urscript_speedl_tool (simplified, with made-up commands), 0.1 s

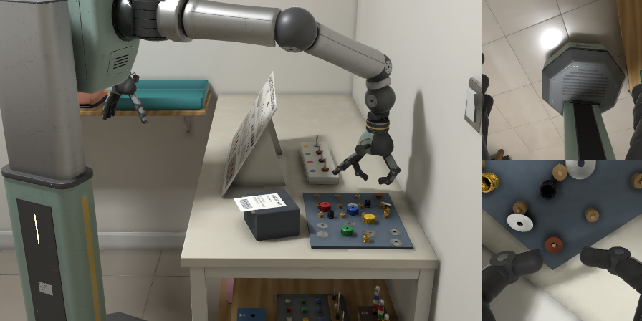R 352 657 1486, 0 100 1, -80 -1 60, 30, tips 0 -25 129, 23 103 129, 0 23 131, -23 101 130. L -407 631 2006, 0 100 0, 90 0 -44, 126, tips 0 76 145, 23 -74 147, 0 -74 147, -23 -74 147. Base. Camera 721, 0 37 93, 100 1 0

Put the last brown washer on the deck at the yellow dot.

right: speedl(in_tool([-0.057, -0.035, 0.069, -0.01, 0.00, 0.04]), a=5)
right: rq_move(194)
right: set_thumb([0.000, 0.000, 0.000])
right: set_index([0.000, 0.000, 0.000])
right: set_middle([0.000, 0.000, 0.000])
right: set_ring([0.000, -0.014, 0.005])
left: speedl(in_tool([0.000, 0.000, 0.000, 0.00, 0.00, 0.00]), a=5)
left: rq_move(0)
left: set_thumb([0.000, 0.000, 0.000])
left: set_index([0.000, 0.000, 0.000])
left: set_middle([0.000, 0.000, 0.000])
left: set_ring([0.000, 0.000, 0.000])
set_base([0.000, 0.000, 0.00])
